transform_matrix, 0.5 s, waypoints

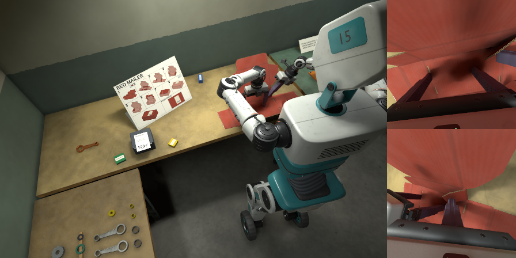R 545 -57 854, 7 48 -87, 15 -87 -47, 0. L 494 64 816, -11 0 -99, 4 -100 0, 127. Base. Camera -380 553 1895, 60 -6 -80, -20 -98 -7
right matrix: 0.986 0.153 0.071 0.545 0.101 -0.872 0.479 -0.057 0.135 -0.465 -0.875 0.854; gripper: 0.000
left matrix: 0.993 0.038 -0.111 0.494 0.038 -0.999 -0.004 0.064 -0.111 0.000 -0.994 0.816; gripper: 0.127
base: 0.000 0.000 0.000

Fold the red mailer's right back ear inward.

right matrix: 0.986 0.143 0.084 0.541 0.098 -0.913 0.396 -0.081 0.133 -0.382 -0.914 0.862
left matrix: 0.991 0.045 -0.125 0.492 0.044 -0.999 -0.006 0.066 -0.125 0.001 -0.992 0.801; gripper: 0.128
